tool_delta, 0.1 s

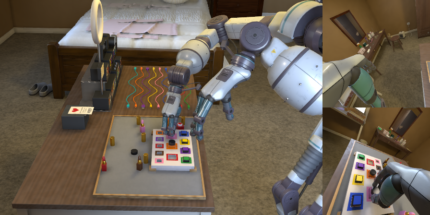R 61 896 1513, 1 100 1, -44 1 -90, 21, tips 21 37 153, 33 79 154, 9 78 154. L 155 531 937, 0 100 0, 74 0 67, 119, tips 22 14 152, 30 -130 154, 6 -130 154. Camera 962, 1 46 89, 100 -2 0

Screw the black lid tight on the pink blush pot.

R501500501500499531485t502515496i499494498m500493497 L500500501500500500500
